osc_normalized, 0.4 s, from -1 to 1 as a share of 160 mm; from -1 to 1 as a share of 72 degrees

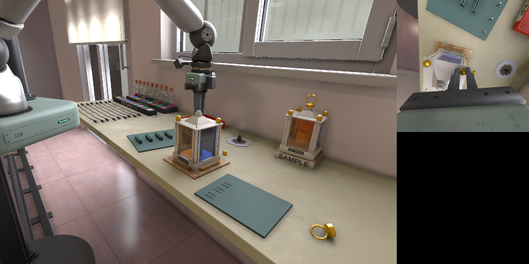R 551 242 888, 0 0 -100, 24 97 0, 14. Base. Camera 715 -400 1052, -23 91 -33, 96 26 5

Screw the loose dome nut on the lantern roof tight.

[0.000, 0.000, 0.000, 0.002, 0.001, -0.664, 1.00, 0.000, 0.000, 0.000]
